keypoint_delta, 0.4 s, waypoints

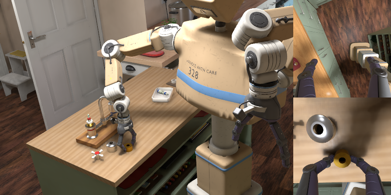R -193 996 1452, 0 100 0, 65 0 76, 36, tips 0 -26 145, 0 26 146. L 220 532 722, -2 100 -1, -59 0 81, 126, tips 0 75 146, 0 -74 147. Base. Camera 1015, -5 45 89, 99 10 0

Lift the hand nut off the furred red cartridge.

R500500500491501490509501511t500492500i500508500 L500500500 B501500500
